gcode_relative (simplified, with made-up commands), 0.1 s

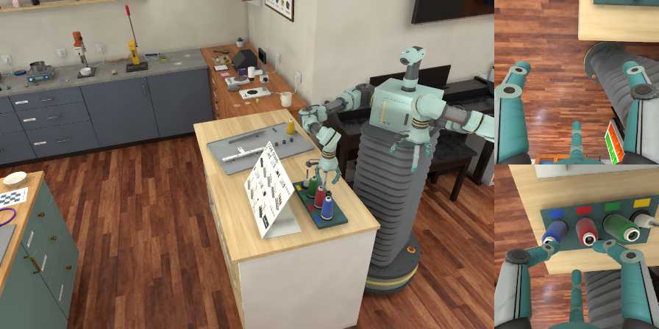R 557 -90 190, 1 0 -100, -93 -38 -1, 58, tips 0 -37 147, 32 18 147, -32 19 147. L 404 207 377, 0 0 -100, 0 -100 0, 142, tips 0 82 147, 71 -41 147, -71 -41 147. Base. Camera 1721 605 1232, -57 -59 -57, -70 72 -5

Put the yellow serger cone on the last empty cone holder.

T1 G91 G1 X-14.6 Y-17.7 Z0.1 A0.0 B0.0 C-0.2 S58.0
T2 G91 G1 X0.0 Y-0.3 Z0.0
